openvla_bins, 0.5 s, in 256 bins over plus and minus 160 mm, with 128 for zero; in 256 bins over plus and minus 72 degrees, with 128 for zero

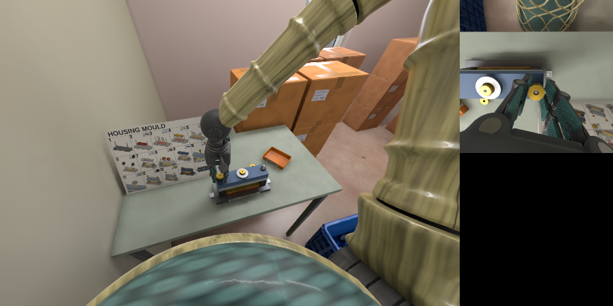R -38 84 587, 0 70 71, -100 -1 1, 27. Base. Head -13 46. Camera 623, 0 -69 -72

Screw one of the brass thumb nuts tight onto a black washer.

129 129 128 128 198 199 43 128 128 128 128 128
